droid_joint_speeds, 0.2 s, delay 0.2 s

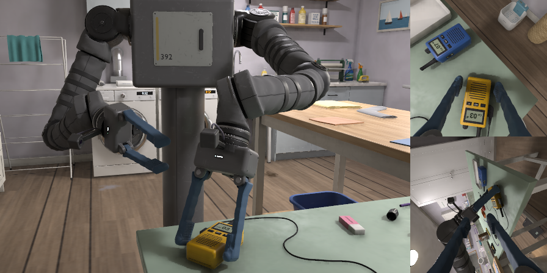R joints 9 24 -23 118 -149 46 -109, 567 -50 141, 71 67 -24, -25 -8 -97, 40. L joints 64 15 -68 64 -145 78 -15, 712 33 29, 34 -24 -91, -60 -80 -1, 76. Camera 1247 -8 322, -98 7 -21, 7 100 1

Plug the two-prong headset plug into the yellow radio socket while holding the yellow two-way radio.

[0.00, 0.00, 0.00, 0.00, 0.00, 0.00, 0.00, 0.67, 0.23, 0.19, -0.05, 0.49, 0.01, 0.37, 0.16, 0.39]
